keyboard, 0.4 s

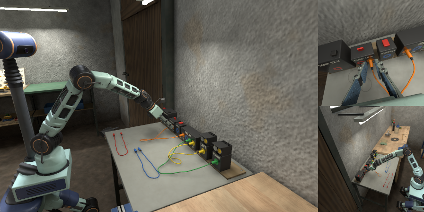R 53 493 1137, 60 76 25, 39 0 -92, 28. Base. Camera 559, -1 30 95, 100 3 0

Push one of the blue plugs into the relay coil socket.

> a34 r38 s40 k1 q10 j2
